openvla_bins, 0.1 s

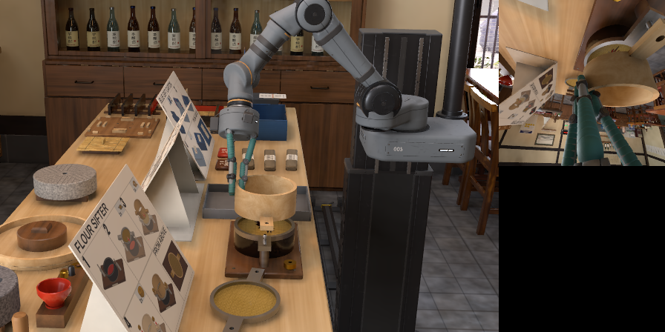R -34 58 1717, -5 97 -25, 52 24 82, 13. Base. Camera 772, 2 -95 -32

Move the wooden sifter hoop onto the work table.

130 120 137 131 135 129 1 128 128 128
